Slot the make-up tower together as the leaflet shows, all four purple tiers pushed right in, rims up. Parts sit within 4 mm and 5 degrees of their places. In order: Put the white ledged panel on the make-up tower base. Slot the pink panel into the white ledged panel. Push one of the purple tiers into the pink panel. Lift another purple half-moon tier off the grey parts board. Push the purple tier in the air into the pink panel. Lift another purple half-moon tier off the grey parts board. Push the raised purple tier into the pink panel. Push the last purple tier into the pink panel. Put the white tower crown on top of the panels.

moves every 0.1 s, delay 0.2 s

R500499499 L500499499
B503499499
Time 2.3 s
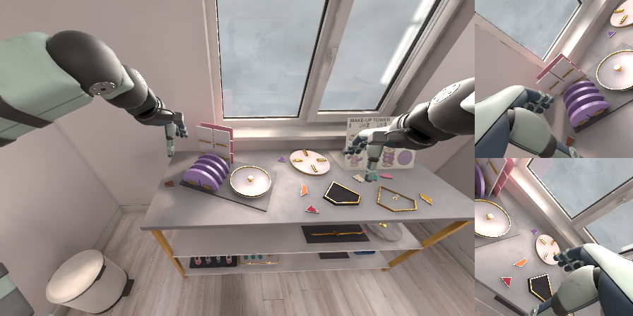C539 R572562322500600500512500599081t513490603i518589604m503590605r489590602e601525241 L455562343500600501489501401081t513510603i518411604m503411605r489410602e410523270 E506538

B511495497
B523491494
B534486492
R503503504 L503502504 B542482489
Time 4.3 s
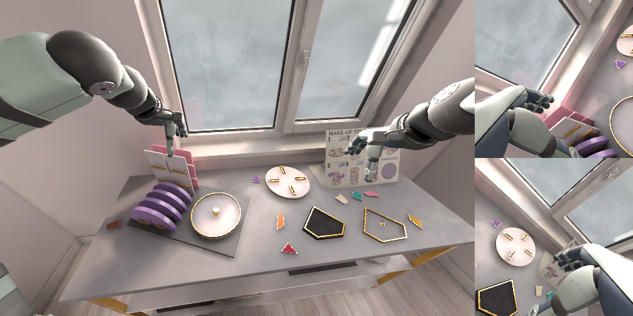C539 R572562322500600500512500599081t513490603i518589604m503590605r489590602e601525242 L455562344500600501489501401081t513510603i518411604m503411605r489410602e410523270 E507538

hold
E506502
E527511
L500500500 E558524
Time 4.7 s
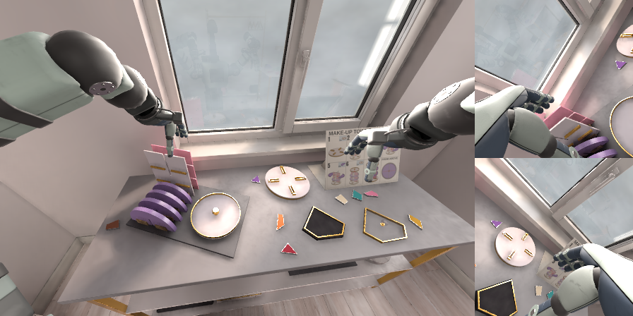C539 R572562322500600500512500599081t513490603i518589604m503590605r489590602e601525241 L455562343500600501489501401081t513510603i518411604m503411605r489410602e410523270 E507538

E585536
E595540
E583535
E554522
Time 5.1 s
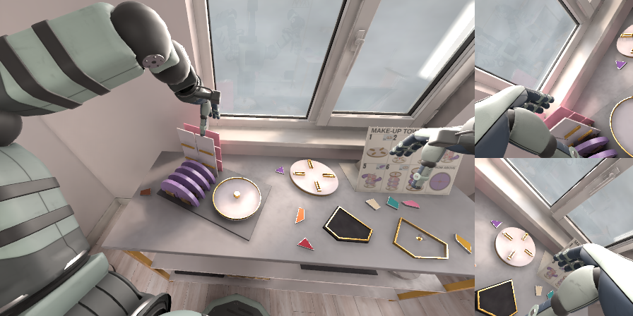C545 R593560302500600499535501594081t513490603i518589604m503590605r489590602e601522217 L484560352500600500466500406081t513510603i518411604m503411605r489410602e423520291 E520544

hold
hold
hold
hold
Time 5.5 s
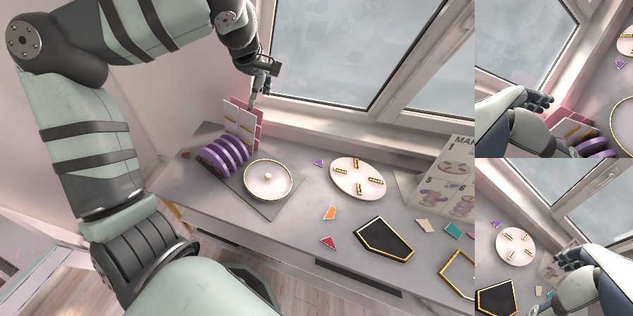C550 R608558280500600500556500583081t513490603i518589604m503590605r489590602e596520195 L514558353500600500445501416081t513510603i518411604m503411605r489410602e440518308 E534550

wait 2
L498502504499501499500t500498501i500502501m500502500r500502500
L495505510498501498500t500495501i500505501m500506500r500506500
R499500500 L491510519496502497500t500492501i500508501m500509500r500509500
L489514526494503496500t500490500i500510500m500510500r500510500
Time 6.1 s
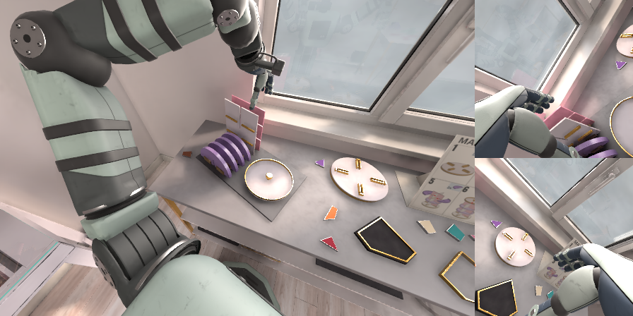C550 R608558279500600500556500583081t513490603i518589604m503590605r489590602e596520195 L514558353501600500444500417081t513510603i518411604m503411605r489410602e440519309 E534550

L486518533494504494500t500489500i500510500m500511500r500510500
L485520538494505493500t500489500i500510500m500511500r500511500
L484521539495504493500t500489500i500511500m500511500r500511500
L484521539497503494500t500489500i500511500m500511500r500511500
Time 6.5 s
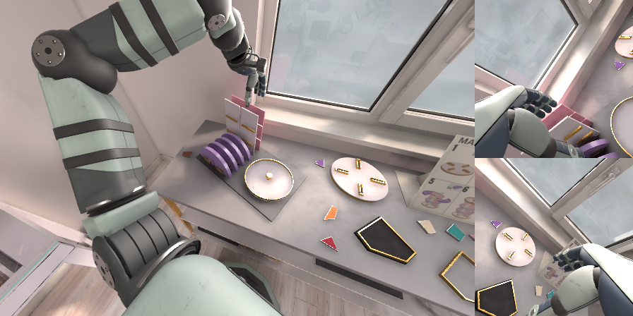C550 R608558279500600500556501583081t513490603i518589604m503590605r489590602e596520195 L510564364507599492441498420063t513499604i518423605m503422605r490422602e436525314 E534550

L485521537499503494500t500489500i500511500m500511500r500511500
L486520535501503495500t500490500i500511500m500511500r500511500
L487518533502502496500t500490500i500506500r500510500
L488517532503502497500t500495500i500506500m500505500r500505500
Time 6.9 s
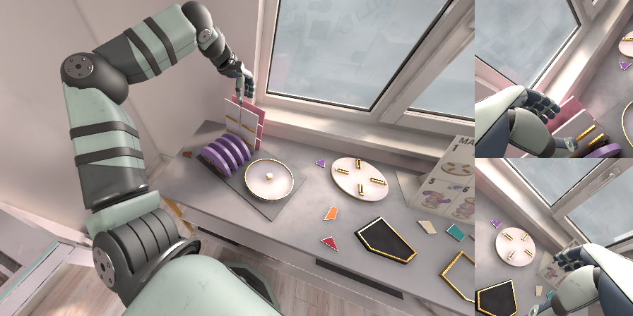C550 R608558279500600500556500583081t513490603i518589604m503590605r489590602e596520194 L504573381515598486436499423037t513486604i518436605m503436605r490436602e435533320 E534550

L489515527503502498500t500497500i500504500m500504500r500504500
L491512522503501499500t500497499i500503499m500502499
L494508515502500499500t501483495i500510497m500505498
L496505509502500499500t500498500i500501500m500501500
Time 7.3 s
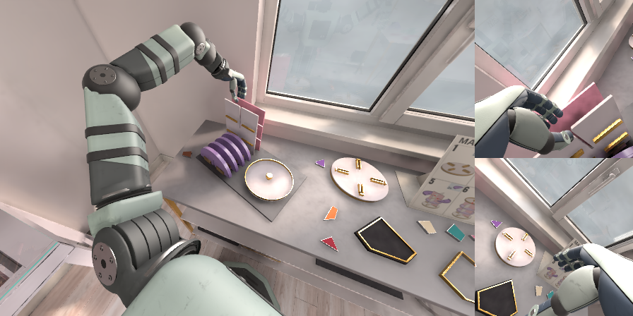C550 R608558279500600500556500583081t513490603i518589604m503590605r489590602e596520194 L498581395519598489433504425021t513478605i518445606m503444605r490445602e436539324 E534550

L498502504t501494498i500504499m500502500
Lt502486494i499508497m500505498
Lt500505502i500497501m500499501
Lt499509503
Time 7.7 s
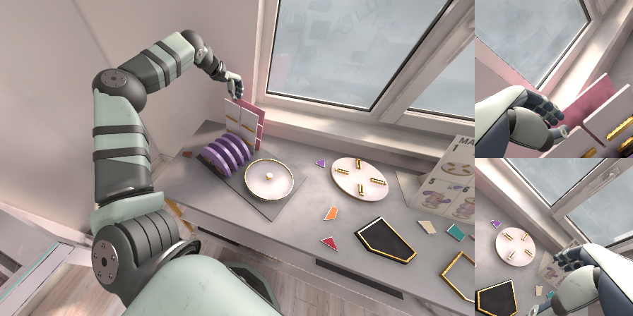C550 R608558279500600500556501583081t513490603i518589604m503590605r489590602e596520194 L496584400520598491433507426009t513470603i518449604m503447605r490446602e438541325 E534550

hold
hold
L500498497
hold
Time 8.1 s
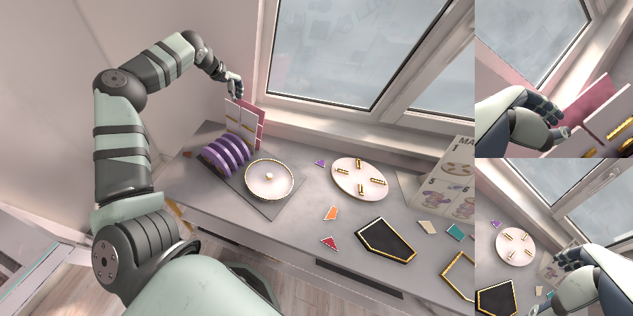C550 R608558279500600500556501583081t513490603i518589604m503590605r489590602e596520194 L497584400520598491433507426014t513473604i517447605m503447606r490446602e438541325 E534550

hold
hold
L499500498
L499502498
L499506499
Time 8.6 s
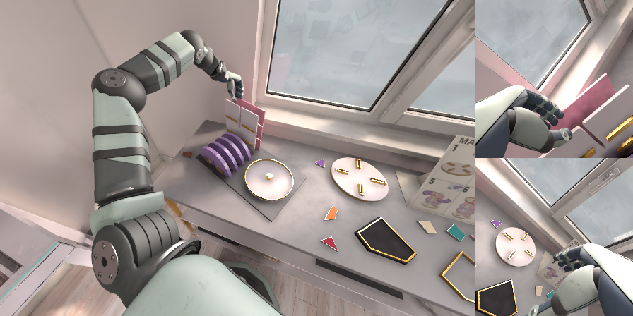C550 R608558279500600500556501583081t513490603i518589604m503590605r489590602e596520194 L497583400520598491433507426016t513475604i518447605m503446606r490446602e437541325 E534550

L499511499
L498516498
L498521498
L499525498
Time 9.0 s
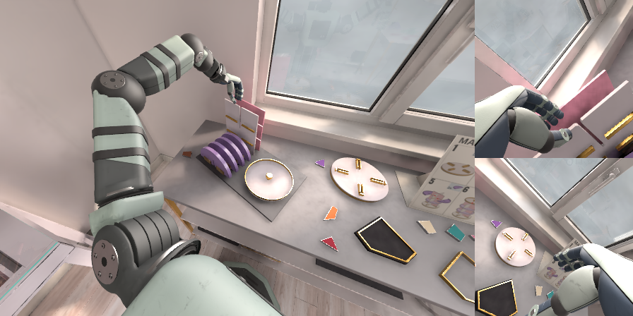C550 R608558279500600500556501583081t513490603i518589604m503590605r489590602e596520194 L496586400520598491433507426016t513475604i518447605m503446606r490446602e436542326 E534550

L499526499
L499525498
L499523498
L500518498e497512503
